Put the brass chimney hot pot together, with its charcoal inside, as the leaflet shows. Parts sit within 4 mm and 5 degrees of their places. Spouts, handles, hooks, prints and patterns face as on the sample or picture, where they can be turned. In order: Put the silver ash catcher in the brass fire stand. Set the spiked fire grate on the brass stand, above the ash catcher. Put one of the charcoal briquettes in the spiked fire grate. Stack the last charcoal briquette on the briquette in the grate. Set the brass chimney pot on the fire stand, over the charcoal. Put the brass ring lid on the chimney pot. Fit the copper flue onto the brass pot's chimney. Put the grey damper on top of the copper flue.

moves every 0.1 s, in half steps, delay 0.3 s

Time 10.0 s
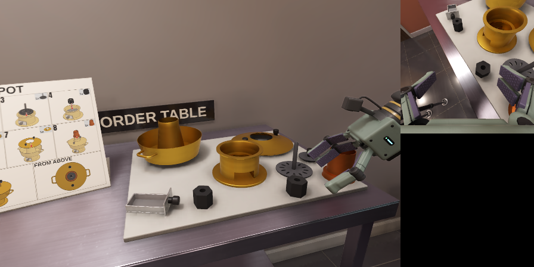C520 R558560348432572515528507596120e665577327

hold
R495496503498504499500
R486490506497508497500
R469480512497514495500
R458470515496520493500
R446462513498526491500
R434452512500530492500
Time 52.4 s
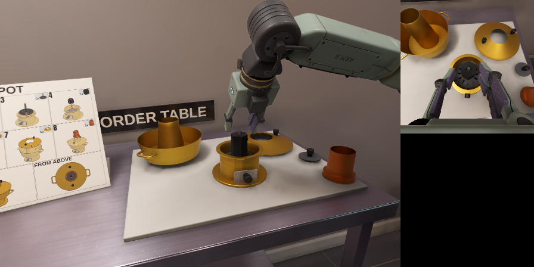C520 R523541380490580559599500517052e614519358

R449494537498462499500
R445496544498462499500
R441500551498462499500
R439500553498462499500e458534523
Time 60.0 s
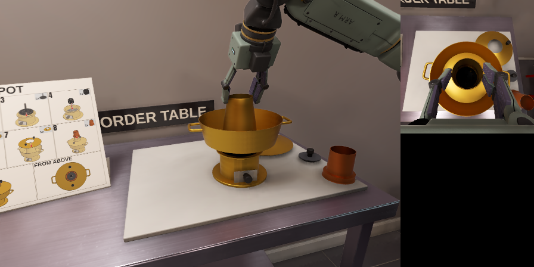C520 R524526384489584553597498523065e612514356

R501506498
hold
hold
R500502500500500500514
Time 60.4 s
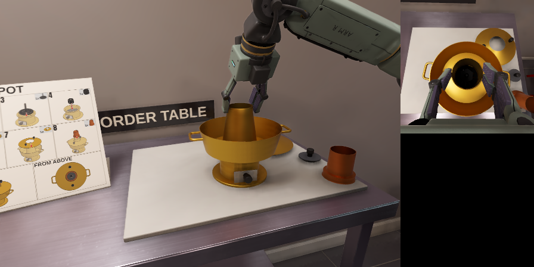C520 R524531384489584553597498523065e613516357

hold
hold
R500500500
hold
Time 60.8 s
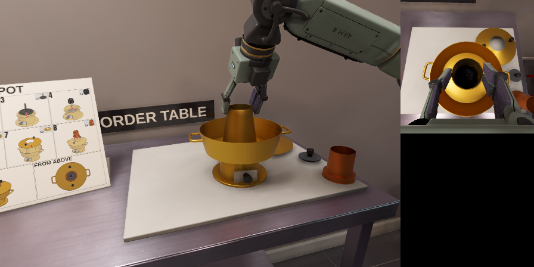C520 R524532384489584553597498523066e613516357

hold
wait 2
R503484490
R506468485e495490494
R514458494500498500500
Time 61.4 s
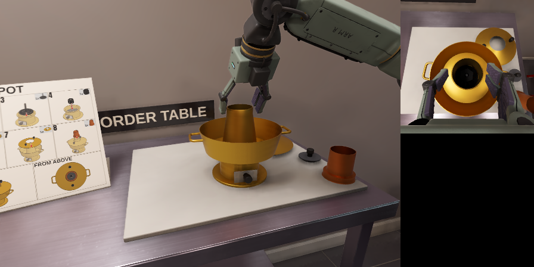C520 R524532384489584553597498523079e613516357

R525460514500496500460
R541474545500496500460
R554494570502494501460
R559514584502490501460
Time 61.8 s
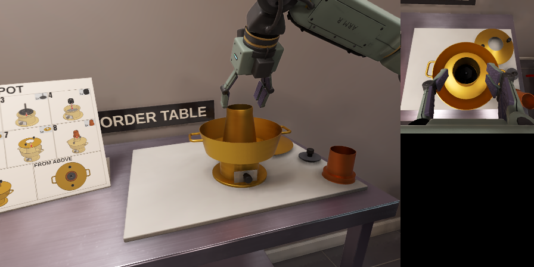C520 R525527382489584553597498523079e613515356

R559528584502488501465
R558540578501486502500
R560548574503486503500
R558552571504488501500e550566500
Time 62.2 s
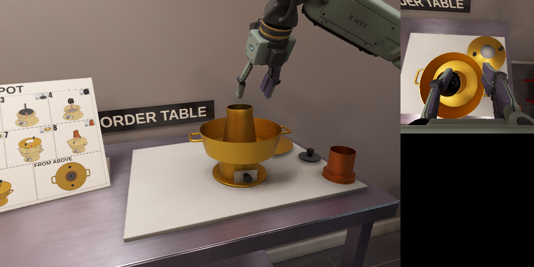C520 R535524395486584553596499528058e621519356

R557556569504490501500e542566500
R555560566502490501500
R556562565502492501500
R557560563502492501500
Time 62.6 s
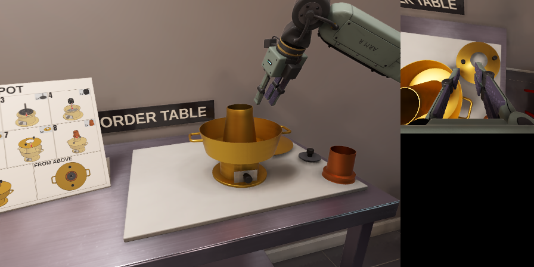C520 R547534411480583552593499537032e632532356

R557560563501492502500
R551556559501492502500
R545550553502492501500
R532536539502494501500
